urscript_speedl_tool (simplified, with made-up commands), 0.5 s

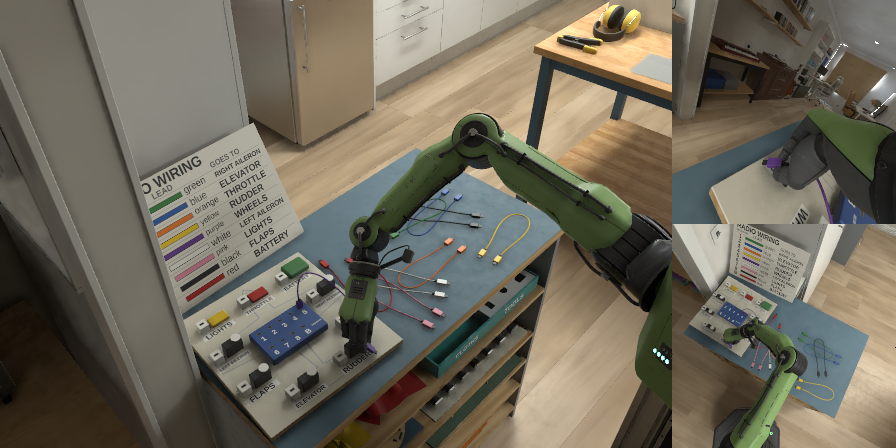R 15 1021 797, 2 97 -25, -34 -23 -91, 2, tips 15 33 124, 16 58 125, 7 44 69, -10 40 61. Base. Camera 1941, -3 66 75, 100 4 0

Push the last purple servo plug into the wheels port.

speedl(in_tool([0.005, 0.009, -0.049, -0.02, 0.12, -0.07]), a=5)
rq_move(255)
set_thumb([0.000, 0.000, 0.000])
set_index([0.000, 0.000, 0.000])
set_middle([0.000, 0.000, -0.007])
set_ring([0.000, 0.002, -0.003])
set_base([0.000, 0.000, 0.000])
